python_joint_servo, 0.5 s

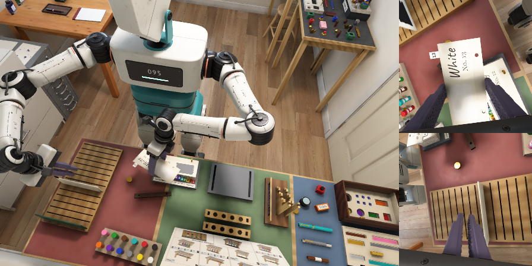R joints 84 46 -81 77 -76 103 -37, 469 -264 167, -30 20 -93, 89 -30 -35, 10. L joints 99 29 -105 127 -106 70 -6, 370 39 132, 23 -16 -96, -92 29 -27, 79. Torso joints 386. Base. Camera 743 226 1032, -53 -4 -85, -16 99 5
right.servo_j([1.472, 0.805, -1.415, 1.348, -1.319, 1.789, -0.641])
right.gripper.move(0.010)
left.servo_j([1.721, 0.504, -1.825, 2.223, -1.849, 1.224, -0.110])
left.gripper.move(0.079)
torso.move(0.386)
base.move(0.000, 0.000, 0.000)

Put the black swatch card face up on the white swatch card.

right.servo_j([1.431, 0.988, -1.458, 1.639, -1.630, 1.580, -0.862])
left.servo_j([1.674, 0.602, -1.877, 2.216, -1.661, 1.318, 0.024])
left.gripper.move(0.069)
